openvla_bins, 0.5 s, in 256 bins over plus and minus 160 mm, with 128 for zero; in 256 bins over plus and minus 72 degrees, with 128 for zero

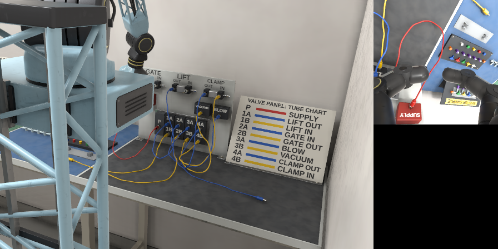R -239 -80 1443, -25 82 52, -97 -22 -11, 20, tips 0 -23 158, 30 125 157, 0 20 160, -30 125 157. Camera 1528, 6 -94 -34

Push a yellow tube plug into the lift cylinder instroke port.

38 189 119 134 104 115 33 128 128 128 128 128 128 128 128 128 128 128 128
